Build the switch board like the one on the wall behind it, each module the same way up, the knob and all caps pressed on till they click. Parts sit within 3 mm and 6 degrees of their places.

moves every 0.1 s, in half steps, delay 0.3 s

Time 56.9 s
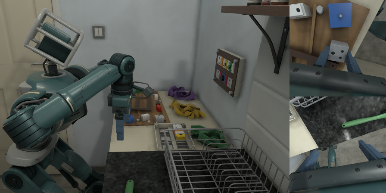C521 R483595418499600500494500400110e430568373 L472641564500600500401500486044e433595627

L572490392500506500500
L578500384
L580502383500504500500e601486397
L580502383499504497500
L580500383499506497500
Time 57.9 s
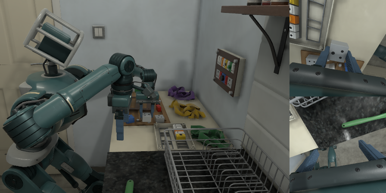C521 R483595418499600500494500400110e430568373 L504630515499600500400499492044e478587584

L563508411499504497500
L548518435
L532528459
L518528481
L509524493
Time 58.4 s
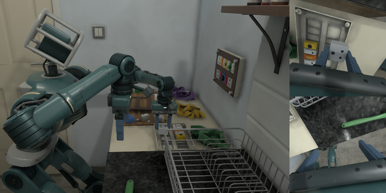C521 R483595418499600500494500400110e430569373 L523631486499600500400499496044e484586550

hold
hold
L499500502
hold
hold
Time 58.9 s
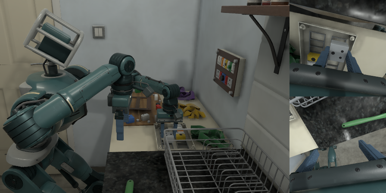C521 R483595418499600500494500400110e430569373 L527637480500600500400500496044e484589542

hold
L499514502
L499528504
L499540502
L500544500
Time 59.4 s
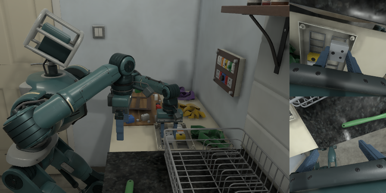C521 R483595418499600500494500400110e430569373 L527637480500600500400500496044e484589542

L500538500
L499526502
L500512500
hold
hold
